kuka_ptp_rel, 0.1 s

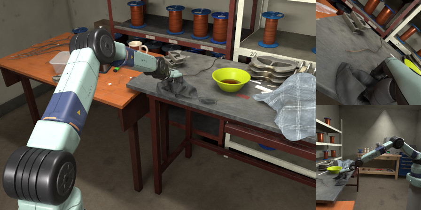R joints -20 65 -17 57 5 11 15, 824 155 766, 20 0 -98, 98 0 20, 0, tips 16 38 123, 21 54 127, 5 53 126, -13 47 121, -28 49 110. Camera -257 -509 1471, 70 48 -53, 55 -84 -4

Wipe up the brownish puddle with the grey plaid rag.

PTP_REL {A1 1.03, A2 1.76, A3 0.44, A4 -3.78, A5 -0.04, A6 1.86, A7 -0.37}
GRIP(0.0)
